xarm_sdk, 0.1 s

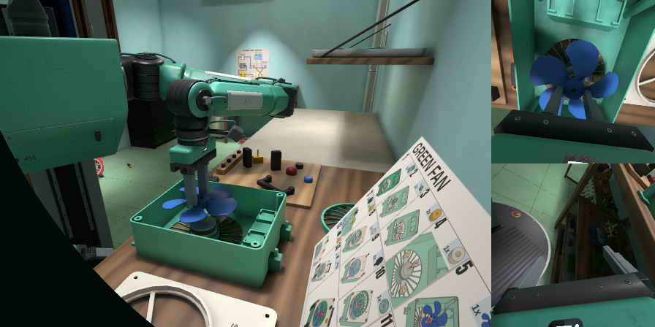R 268 -3 667, -13 81 -57, 60 52 61, 110. L 436 185 866, 1 0 -100, 48 -88 1, 39. Base. Camera 913 -83 1153, -71 60 -37, 65 76 -1
right.set_servo_cartesian([267.6, -3.1, 667.5, 133.0, -33.7, 162.0])
right.set_gripper_position(850)
left.set_servo_cartesian([436.1, 184.7, 866.4, 179.5, -0.3, 28.7])
left.set_gripper_position(300)
base.move(0.0, 0.0, 0.0)

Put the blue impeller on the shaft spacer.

right.set_servo_cartesian([267.7, -3.2, 667.5, 133.0, -33.7, 162.0])
left.set_servo_cartesian([436.9, 185.2, 861.3, 179.6, -0.3, 28.7])
left.set_gripper_position(3)
